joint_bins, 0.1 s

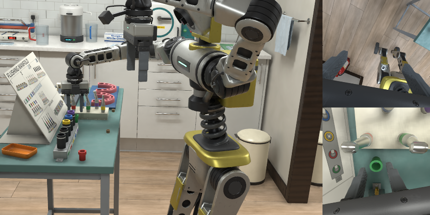R joints 57 75 -64 92 -98 84 106, 414 -450 59, 0 0 -100, -100 2 0, 39. L joints -13 130 43 106 135 -99 40, 338 272 389, 0 0 -100, 0 -100 0, 110. Torso joints 472. Base. Camera 595 1270 626, -30 -91 -30, -95 30 5

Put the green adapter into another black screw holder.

128 128 128 127 128 128 128 91 128 128 128 128 128 128 128 255 128 128 128 128
